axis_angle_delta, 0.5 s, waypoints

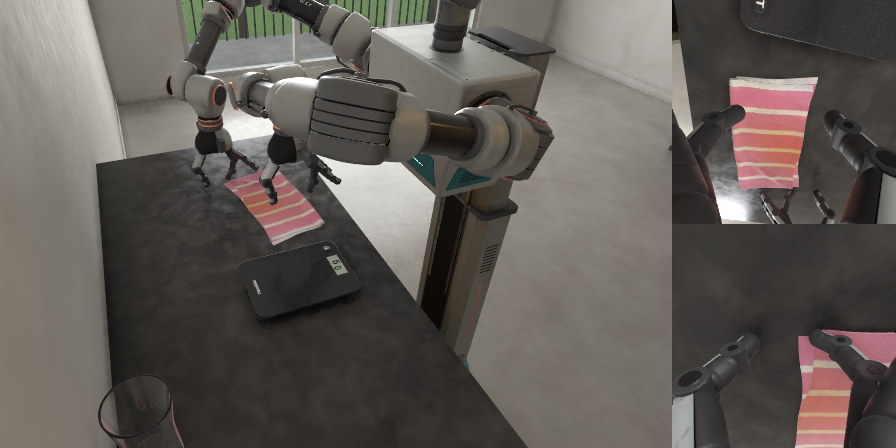R 500 -295 23, 2 1 -100, -97 -23 -2, 44, tips 0 -31 145, 23 103 129, 0 30 147, -23 102 129. L 391 -4 131, -2 0 -100, 99 12 -2, 69, tips 0 45 145, 23 -100 131, 0 -42 146, -23 -102 129. Base. Camera 666 815 699, -34 -72 -60, -91 40 3

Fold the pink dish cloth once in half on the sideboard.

right position: 0.1 -0.1 -0.6; rotation: 0.32 -0.92 -0.20 0.1; gripper: 4.4; thumb: 0.0 -0.1 0.0; index: 0.0 0.0 0.1; middle: 0.0 0.0 0.0; ring: 0.0 0.0 0.0
left position: 0.0 0.0 0.0; gripper: 7.0; thumb: 0.0 0.0 0.0; index: 0.0 -0.3 -0.3; middle: 0.0 -0.1 0.0; ring: 0.0 0.0 0.0
base: 0.0 0.0 0.0
